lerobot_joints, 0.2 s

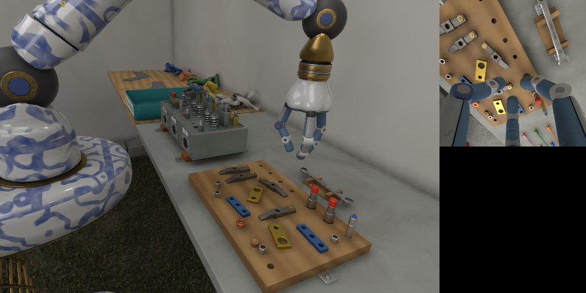R joints -6 42 -40 84 29 65 22, 554 -177 119, -1 1 -100, 49 -87 -1, 25, tips 0 -20 146, 18 10 146, -18 10 146. Torso joints 513. Base. Camera 163 -577 354, 41 82 -41, 90 -43 4
{"j1.pos": -5.6, "j2.pos": 42.2, "j3.pos": -39.8, "j4.pos": 83.9, "j5.pos": 28.6, "j6.pos": 64.8, "j7.pos": 21.5, "grip.pos": 18, "thumb_x.pos": 0.0, "thumb_y.pos": -20.5, "thumb_z.pos": 146.5, "index_x.pos": 17.9, "index_y.pos": 10.4, "index_z.pos": 146.5, "middle_x.pos": -18.2, "middle_y.pos": 10.3, "middle_z.pos": 146.2, "t1.pos": 513.2, "forward.pos": 0.0, "left.pos": 0.0, "turn_left.pos": 0.0}

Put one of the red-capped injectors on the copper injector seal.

{"j1.pos": 0.8, "j2.pos": 47.5, "j3.pos": -38.0, "j4.pos": 78.5, "j5.pos": 30.4, "j6.pos": 64.3, "j7.pos": 18.0, "grip.pos": 18, "thumb_x.pos": 0.0, "thumb_y.pos": -21.0, "thumb_z.pos": 146.5, "index_x.pos": 18.0, "index_y.pos": 10.5, "index_z.pos": 146.4, "middle_x.pos": -18.4, "middle_y.pos": 10.3, "middle_z.pos": 146.2, "t1.pos": 513.6, "forward.pos": -0.1, "left.pos": 0.1, "turn_left.pos": 0.0}
